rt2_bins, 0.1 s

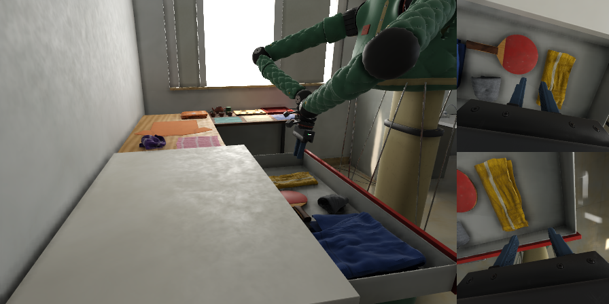R 403 -96 894, 0 0 -100, 0 -100 0, 60. L 502 101 887, 19 -1 -98, 0 -100 1, 27. Base. Camera 969 1187 1285, -14 -94 -32, -99 15 -2

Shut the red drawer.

0 129 116 133 128 128 128 115 117 138 128 128 119 128 200 128 128 128
